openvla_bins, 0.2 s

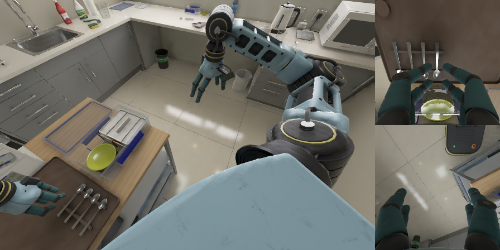R 85 -141 511, 0 56 83, -83 46 -31, 112, tips 19 -66 131, 19 66 131, -19 66 131, -19 -66 131. L -450 244 416, 0 55 84, -90 -37 24, 19, tips 19 17 131, 19 -18 131, -19 -18 131, -19 17 131. Base. Camera 578, 0 -56 -83

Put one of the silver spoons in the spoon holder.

128 128 128 128 128 128 255 128 128 128 128 128 128 128 128 128 128 128 128 124 143 132 128 128 128 44 128 128 128 128 128 128 128 128 128 128 128 128 128 128 128
